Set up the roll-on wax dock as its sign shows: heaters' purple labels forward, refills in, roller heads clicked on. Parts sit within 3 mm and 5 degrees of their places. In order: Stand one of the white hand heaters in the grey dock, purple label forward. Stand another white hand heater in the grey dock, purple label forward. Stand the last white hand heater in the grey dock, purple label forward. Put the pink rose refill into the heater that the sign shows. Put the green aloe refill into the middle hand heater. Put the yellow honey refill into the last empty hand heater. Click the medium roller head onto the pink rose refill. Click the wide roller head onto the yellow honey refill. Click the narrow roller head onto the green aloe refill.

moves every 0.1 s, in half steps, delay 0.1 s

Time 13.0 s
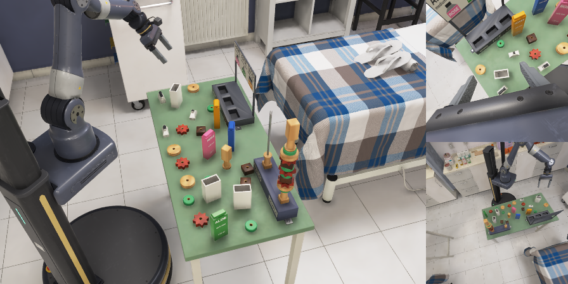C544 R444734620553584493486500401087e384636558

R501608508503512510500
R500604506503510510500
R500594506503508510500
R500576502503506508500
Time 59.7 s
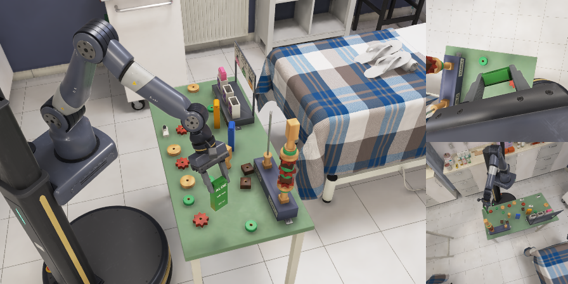C544 R496742456527590466423500436051e415640499

R509476609500476500500
R511488613500476498500
R509496615500476498500
R509500615500476500500
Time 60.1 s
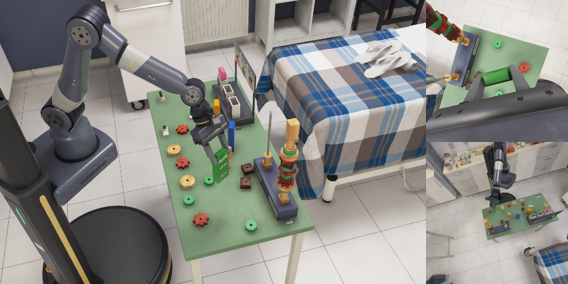C544 R497737476532590471434499425051e410635509

R509500613500476500500
R509498613502476500500
R509498615502474500500
R509498611500474500500
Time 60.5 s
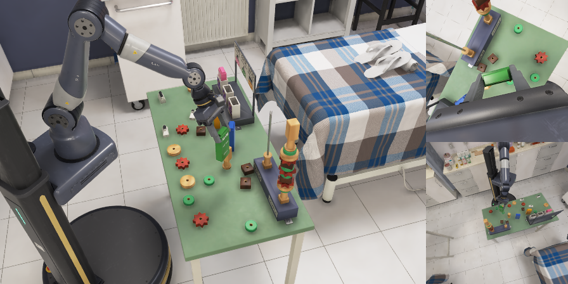C544 R499737501537590477448499414051e408634517

R509498613500474500500
R509498613502476500500
R509498615502476500500
R507500613500474500500
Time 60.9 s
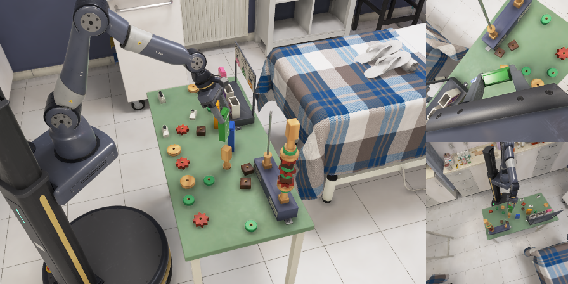C544 R502736529541590485467500405051e409635525

R507500613500474500500
R507498613502476500500
R507498613502476500500
R507498611500476500500
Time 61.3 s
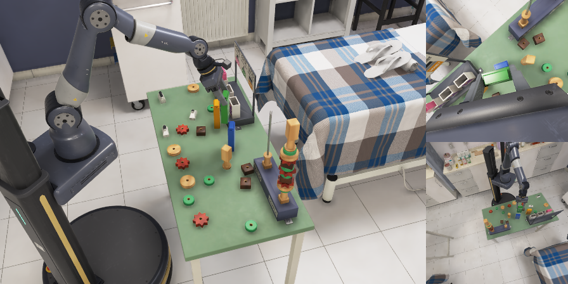C544 R503737554543590493486500401051e411638533

R507498611500478500500
R507498613500478498500
R507498613502478498500
R507502613502478500500
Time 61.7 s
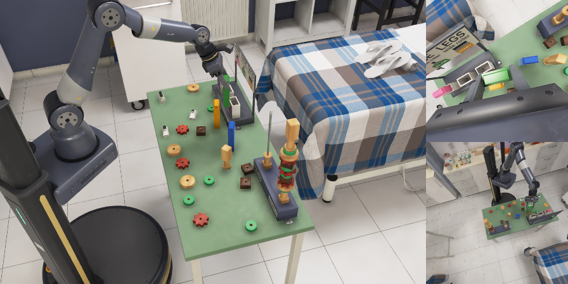C544 R505737579543590500503499400051e414642543

R507506611500478500500
R505510605500480500500
R504514597502484500500
R502520568502488498500
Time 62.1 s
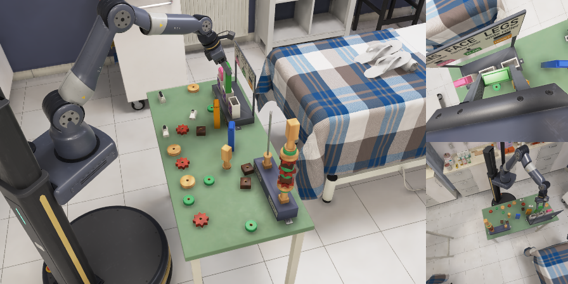C544 R506738600542590507517499401051e419650554

R503522542500490498500
R501512516
hold
R498496498502500500500
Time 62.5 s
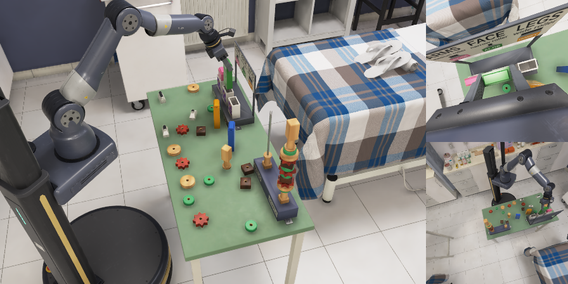C544 R507743614542590510526499403051e421656560

hold
hold
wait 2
R498496496
R498496494
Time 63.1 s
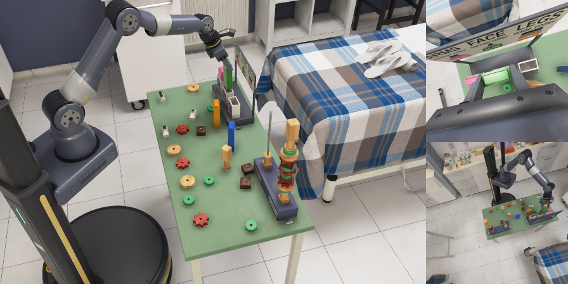C544 R507743614542590511526500403051e421656560

hold
hold
hold
R498508500
R498518500498500498500
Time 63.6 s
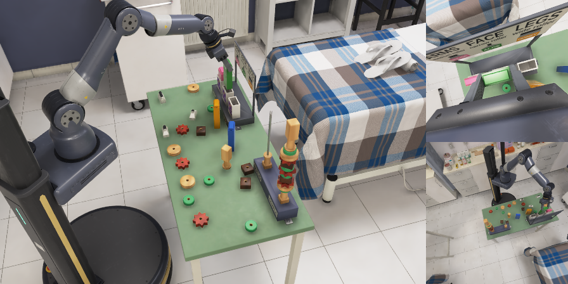C544 R507743614542590511526500403051e421656559

R498520500
R498514500
R498514498
R498518498
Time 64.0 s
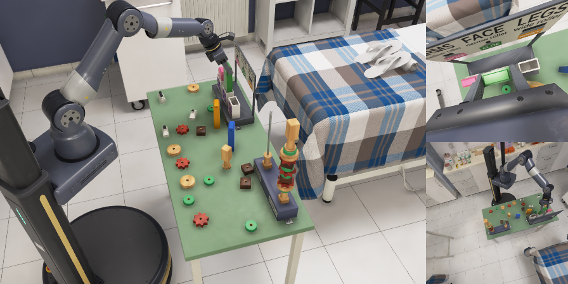C544 R507747614543590510526499403051e422657560

R500530498
R500542498
R498552498
R498552498
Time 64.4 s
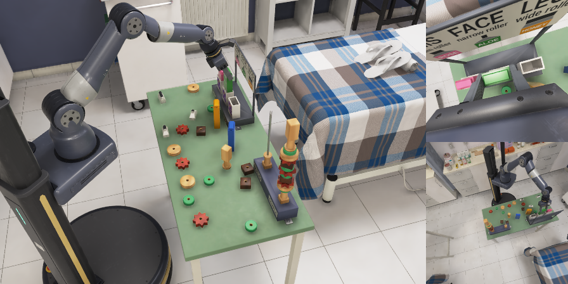C544 R507755614542590511526499403051e424660562

R498546498
R498540498
R500530498
R500518498
